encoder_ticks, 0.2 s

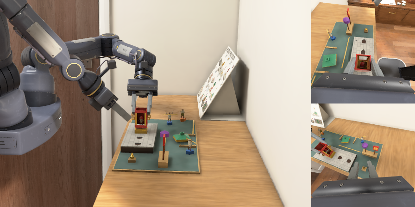R joints 39 15 29 131 139 4 -3, 461 -215 165, 64 29 -71, 42 -91 0, 26. L joints 40 72 72 98 123 -53 -46, 490 26 113, 0 -68 -74, -100 0 0, 44. Torso joints 521. Base. Camera 627 -1510 550, -5 96 -26, 100 6 1
2490,2223,2383,3535,3625,2096,2017,26,2502,2871,2863,3160,3448,1443,1526,44,521,0,0,2048

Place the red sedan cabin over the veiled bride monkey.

2490,2223,2383,3535,3625,2096,2017,26,2502,2876,2861,3157,3447,1441,1519,41,521,0,0,2048
